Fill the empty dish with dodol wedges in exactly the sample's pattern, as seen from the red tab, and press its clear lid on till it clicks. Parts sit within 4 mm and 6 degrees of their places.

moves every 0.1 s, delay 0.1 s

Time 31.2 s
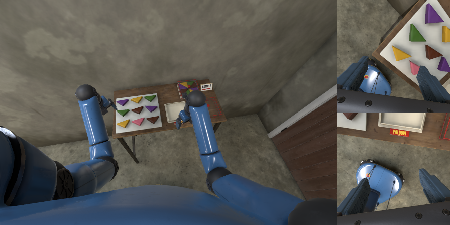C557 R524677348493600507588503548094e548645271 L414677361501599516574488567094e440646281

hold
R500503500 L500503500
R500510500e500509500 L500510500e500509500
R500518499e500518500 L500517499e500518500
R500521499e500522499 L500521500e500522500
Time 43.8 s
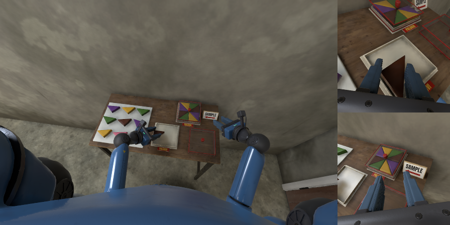C557 R564665345465558574590500543038e552650231 L485696343564560548560499420043e450649236

L502502499501500501500
L503505499
L502509499
L501512500
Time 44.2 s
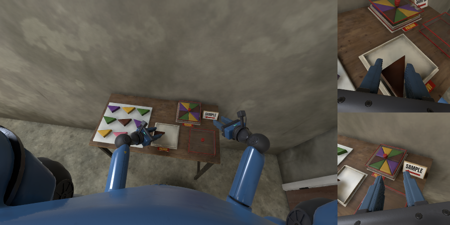C557 R564665345465558574590500543038e552650231 L485698343563561548560501420043e450649236

L500514500
L500513500
L499508501
L498504500500500500513
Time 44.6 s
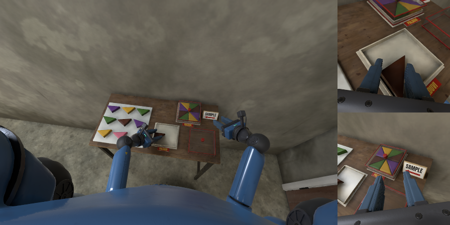C557 R564665345465558574590500543038e552650231 L486703343563560548560501420043e450649237

hold
hold
L500500500
hold
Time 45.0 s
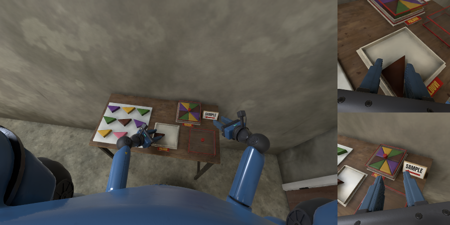C557 R564665345465558574590500543038e552650231 L485704343563560548560500420049e450649237

hold
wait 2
L500492500
L498485501
L489483504500503500500
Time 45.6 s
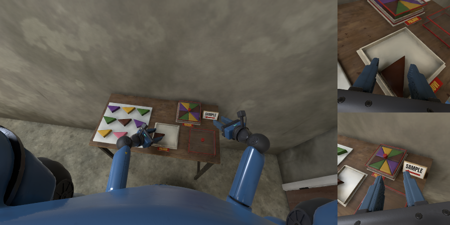C557 R564665345465558574590500543038e552650231 L485703343563560548560501420056e450649237

L479484508500507500500
L469488513500510499500
L461492517500513499500
L457493518500514499500
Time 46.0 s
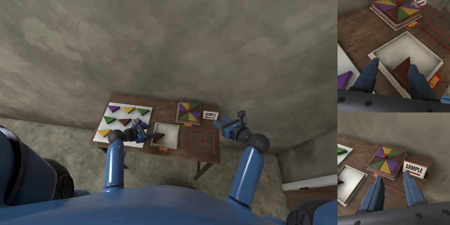C557 R564665345465557574590500543038e552650232 L476696347568560542553500415056e451650244

L456495518500514499500
L456497517500514500500
L457497517500514500500
L457499518500514499500
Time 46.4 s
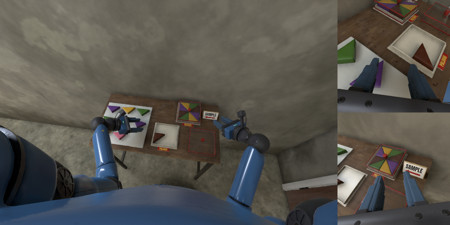C557 R564665345465558574590500543038e552650231 L457694354576559527533500406056e444650265

L457500518500513499500
L463502515500511500500
L470504512500509500500
L480505507500506501500
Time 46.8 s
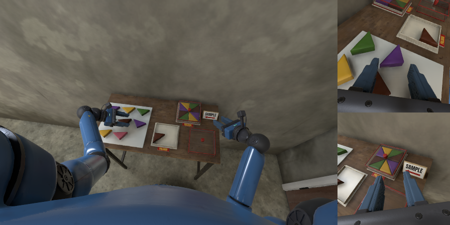C557 R564665345465558574590500543038e552650231 L439694361581557512514500401056e431643287

L489505504500504501500
hold
hold
hold
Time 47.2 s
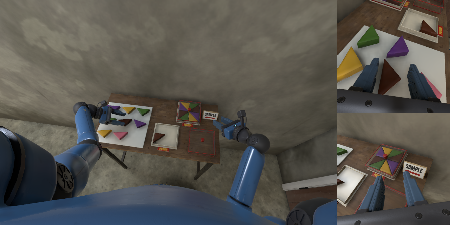C557 R564665345465558574590500543038e552650231 L433696364582557506507500400056e424637295

L500500500
L500502500
L500508500
L500514500499500500500
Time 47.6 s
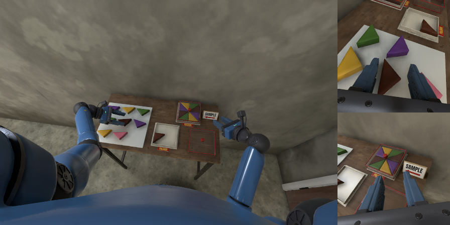C557 R564665345465558574590500543038e552650231 L433696364581558506508500400056e425637295

L500515500
L500512500500500500497
L500508500500499500496
hold
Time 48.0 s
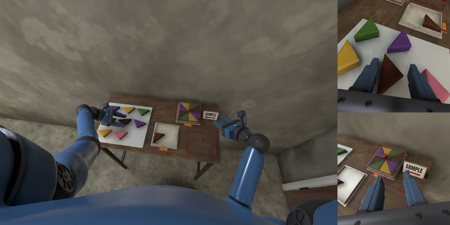C557 R564665345465558574590500543038e552650231 L433702364582557506508499400056e423635298

L500501500
L500500500500500500497
L500500500
L500500500500500500497
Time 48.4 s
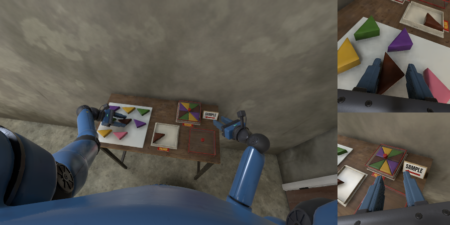C557 R564665345465558574590500543038e552650231 L433703364582557507508499400049e422635299

hold
L500499499500500500497
hold
L500500500500500500497
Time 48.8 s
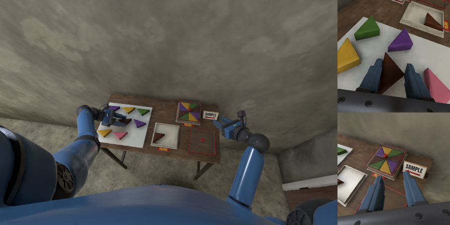C557 R564665345465558574590500543038e552650231 L433703364582557506508499400044e423635298

hold
hold
L500492500
L501485499
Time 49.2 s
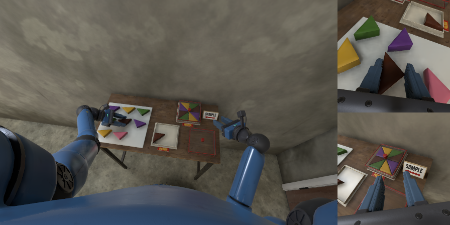C557 R564665345465558574590500543038e552650231 L433703364582557506508499400043e422635299

L505480498500499500500
L513478496500497500500
L527484492501494500500
L540491488500492500500
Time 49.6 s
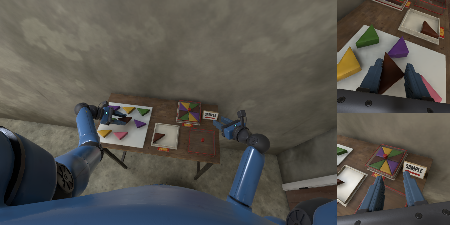C557 R564665345465558574590500543038e552650231 L435695363581558508511499401043e427640292

L546495486500490499500
L546497486500489499500
L545498486500490499500
L545499487501490500500
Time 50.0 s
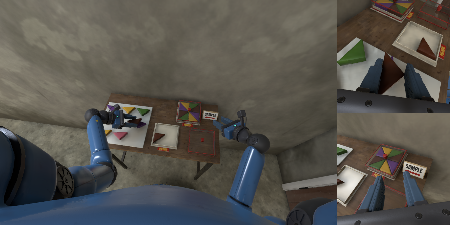C557 R564665345465558574590500543038e552650231 L454693357579558520525499403043e441648274

L544500487501490500500
L544500487500490499500
L545500487500490499500
L545500487501490500500
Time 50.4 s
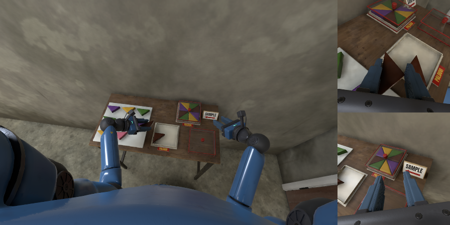C557 R564665345465558574591500543038e552650231 L474693352575558532539500408043e449651256

L544501487501490500500
L543502487500490499500
L537503489500491499500
L530504491501493500500
